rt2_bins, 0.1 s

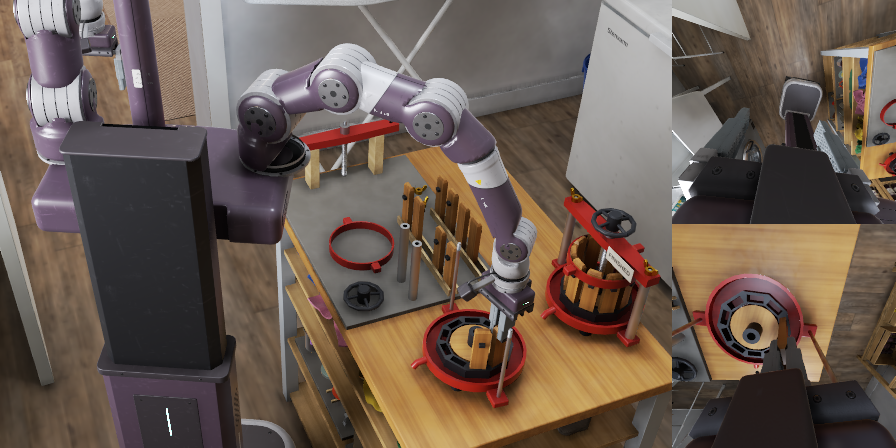R -75 -626 146, 0 -1 -100, -78 -62 0, 11. L 345 225 386, 0 0 -100, 0 -100 0, 94. Base. Camera -1302 -405 1408, 77 6 -64, 8 -100 1

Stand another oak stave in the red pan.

0 128 128 128 128 128 128 255 128 128 128 128 128 128 0 128 128 128
